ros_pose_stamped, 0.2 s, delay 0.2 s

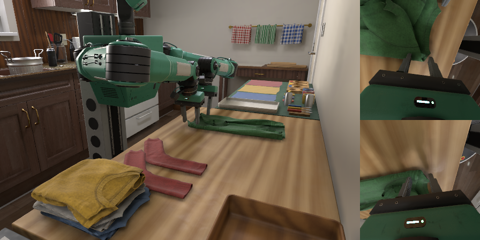R 394 -59 31, 0 20 -98, -100 0 0, 46. L 392 75 29, 0 -20 -98, -100 -1 0, 46. Base. Camera 778 -946 352, -42 85 -32, 90 44 -1
right_pose: {position: {x: 0.3944, y: -0.0591, z: 0.0308}, orientation: {x: -0.704, y: 0.703, z: 0.071, w: 0.071}}
right_gripper: {position: 0.0457}
left_pose: {position: {x: 0.3920, y: 0.0752, z: 0.0291}, orientation: {x: 0.708, y: -0.699, z: 0.069, w: 0.071}}
left_gripper: {position: 0.0459}
base: {forward: 0.0000, left: 0.0000, turn_left: 0.000}

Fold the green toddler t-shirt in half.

right_pose: {position: {x: 0.3953, y: -0.0584, z: 0.0142}, orientation: {x: -0.704, y: 0.703, z: 0.071, w: 0.072}}
left_pose: {position: {x: 0.3906, y: 0.0728, z: 0.0127}, orientation: {x: 0.708, y: -0.699, z: 0.073, w: 0.072}}
base: {forward: 0.0000, left: -0.0001, turn_left: 0.000}
